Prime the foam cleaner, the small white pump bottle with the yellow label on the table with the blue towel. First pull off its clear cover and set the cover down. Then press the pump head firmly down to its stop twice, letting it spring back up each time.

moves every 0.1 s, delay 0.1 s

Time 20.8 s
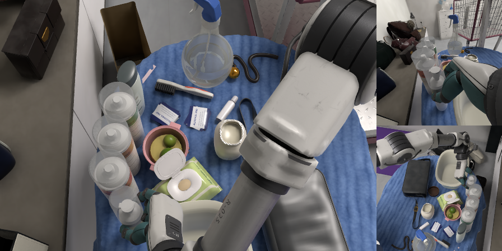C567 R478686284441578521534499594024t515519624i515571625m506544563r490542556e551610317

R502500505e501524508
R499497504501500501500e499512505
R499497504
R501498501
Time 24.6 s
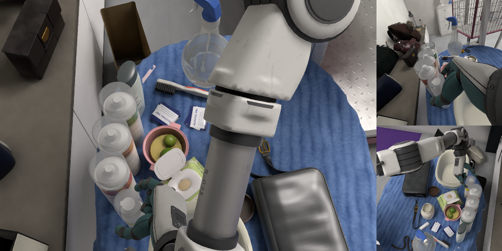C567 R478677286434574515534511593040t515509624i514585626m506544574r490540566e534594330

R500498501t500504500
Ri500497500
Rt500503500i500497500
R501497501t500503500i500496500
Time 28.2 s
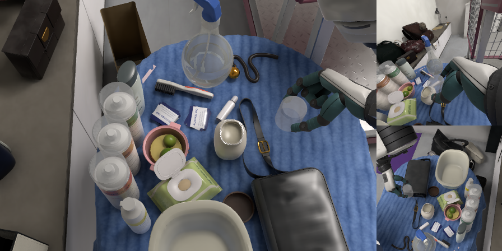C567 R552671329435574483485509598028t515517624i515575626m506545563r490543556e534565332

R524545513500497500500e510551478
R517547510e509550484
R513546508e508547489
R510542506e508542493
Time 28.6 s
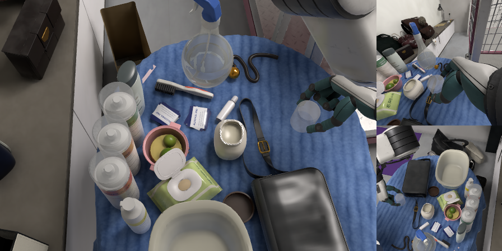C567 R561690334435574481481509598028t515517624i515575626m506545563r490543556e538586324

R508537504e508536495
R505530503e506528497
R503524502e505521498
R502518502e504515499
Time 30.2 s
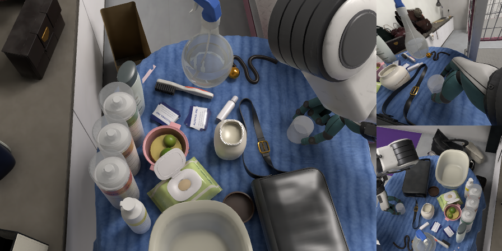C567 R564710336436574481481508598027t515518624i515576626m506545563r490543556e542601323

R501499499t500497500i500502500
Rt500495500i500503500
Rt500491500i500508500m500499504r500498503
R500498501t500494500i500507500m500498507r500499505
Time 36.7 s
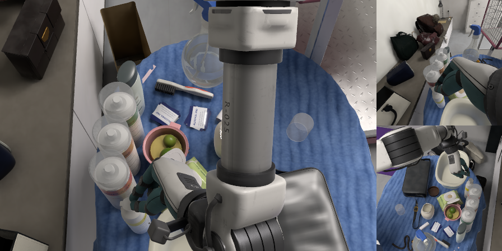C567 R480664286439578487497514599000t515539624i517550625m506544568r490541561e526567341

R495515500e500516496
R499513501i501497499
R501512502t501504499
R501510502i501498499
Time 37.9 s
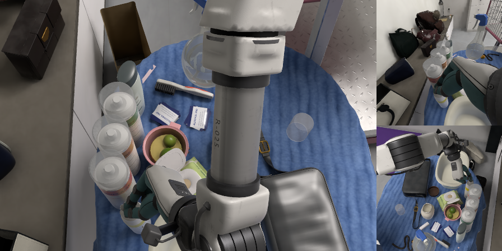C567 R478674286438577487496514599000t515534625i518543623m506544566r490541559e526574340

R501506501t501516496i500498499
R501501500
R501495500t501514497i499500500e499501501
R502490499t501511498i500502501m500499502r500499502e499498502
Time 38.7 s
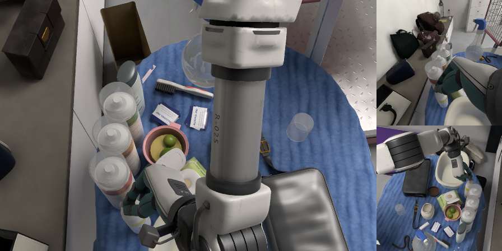C567 R478668286439578487496514599000t514538625i517550625m506543571r490541563e526571340

R501499501t501504499m500500503
R501506501
R501511502t501504499r500500501
R501513503
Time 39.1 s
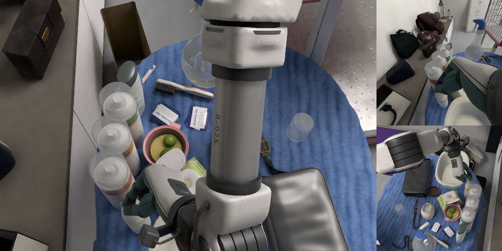C567 R479671286439578487496514599000t514538626i517549625m506543574r490540565e526572340

R501514503
R500514503e499514500
R500512503
hold
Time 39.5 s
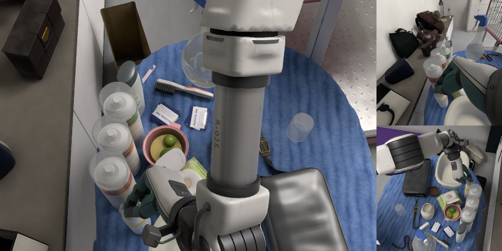C567 R478673286438577487496514599000t515535626i518545623m506543574r490540566e526575340

hold
hold
R501497500
R502484498t500502499i498512503
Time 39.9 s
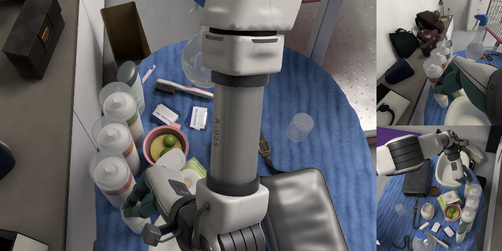C567 R479673286438578487496514599000t515535626i518545624m506543574r490540566e526574340

R502474498t500492499i497520503e500484503
R504468500t501483499i498521501e500481506
R513465502i498523500e501475506
R523464501t500491499i499513499e503472505
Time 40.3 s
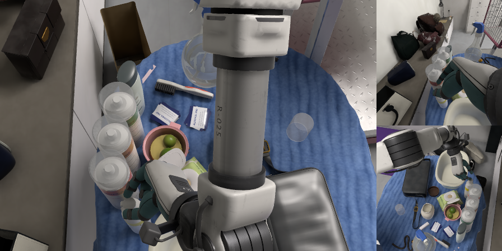C567 R481661286439578487496514599018t515522625i515568626m506543574r490540566e526565342

R528471501
R527478502
R522486502
R517488501
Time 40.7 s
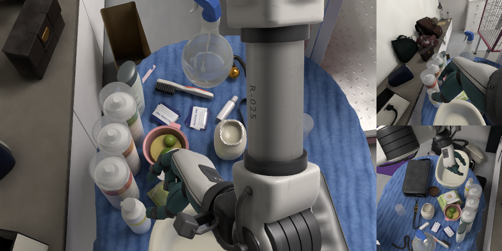C567 R491652286439578487496514599024t515520624i515575625m506543574r490540566e528556343

R509494501
R503496501
hold
R501498501
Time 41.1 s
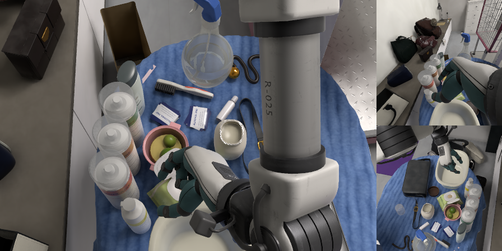C567 R494651286439578487496514599024t515520624i515575625m506543574r490540566e529554343

hold
hold
hold
hold
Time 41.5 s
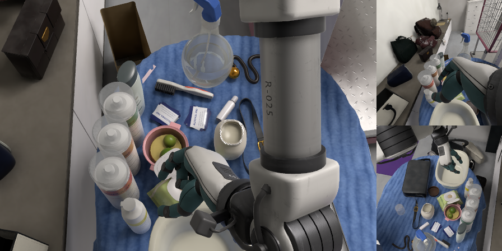C567 R494651286439578487496514599024t515520624i515575625m506543574r490540566e529554343

hold
hold
hold
hold
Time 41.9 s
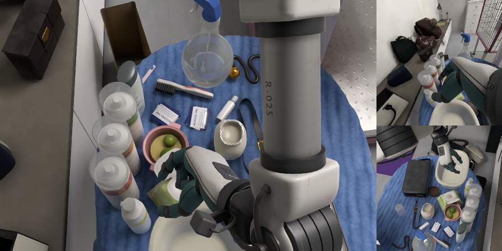C567 R494651286439578487496514599024t515520624i515575625m506543574r490540566e529554343

hold
hold
hold
hold
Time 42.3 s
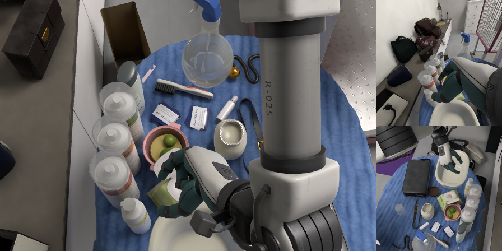C567 R494651286439578487496514599024t515520624i515575625m506543574r490540566e529554343

R507496501t500488500i500511500
R515494502t500485500i500515500e501497500
R525491502e502494500
R531489502t500494500e504492498
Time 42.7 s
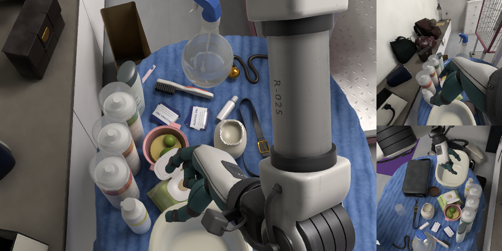C567 R499649286439578487496514599044t515507624i515588626m506543574r490540566e530553343

R535488502e507490496
R534489502e507490495
R528491501e506493496
R520493501
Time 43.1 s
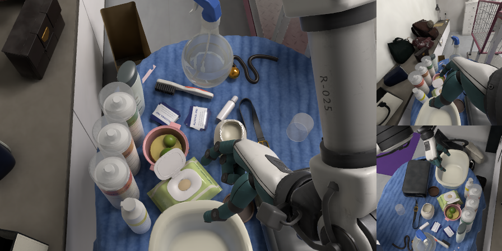C567 R512646287439578487496514599047t515504624i515589625m506543574r490540566e532548341

R510495502
R504497501
R501498501
hold
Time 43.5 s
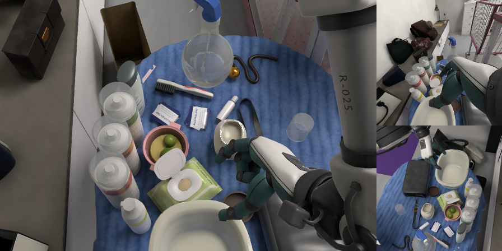C567 R515645287439578487496514599047t515504624i515589625m506543574r490540566e533547341

hold
hold
hold
hold
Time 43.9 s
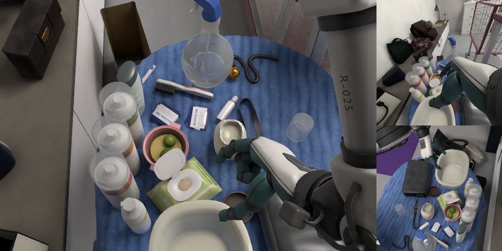C567 R515645287439578487496514599047t515504624i515589625m506543574r490540566e533547341

hold
hold
hold
hold
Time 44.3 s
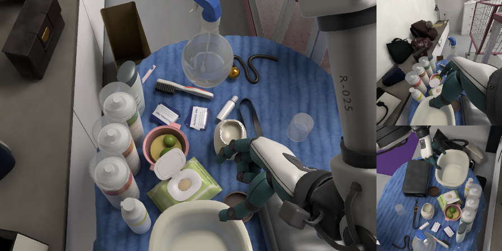C567 R515645287439578487496514599047t515504624i515589625m506543574r490540566e533547341

hold
hold
hold
hold
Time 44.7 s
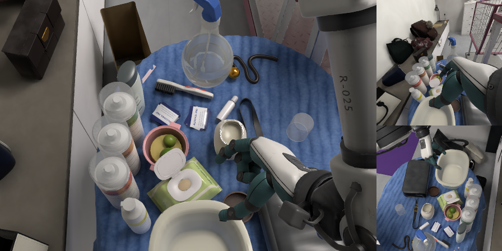C567 R515645287439578487496514599047t515504624i515589625m506543574r490540566e533547341

done
